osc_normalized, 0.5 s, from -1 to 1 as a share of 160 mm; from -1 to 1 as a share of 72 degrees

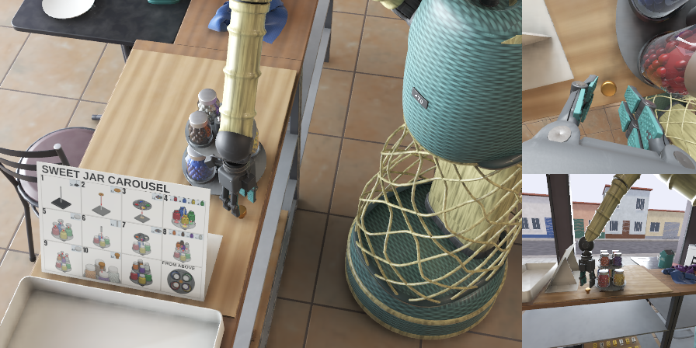R 683 -73 882, 0 0 -100, -95 -31 0, 48. Base. Camera 1120 879 2388, -28 -53 -80, -87 50 -3

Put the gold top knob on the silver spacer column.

[0.006, -0.002, -0.136, 0.000, 0.000, 0.000, 0.15, 0.000, 0.000, 0.000]
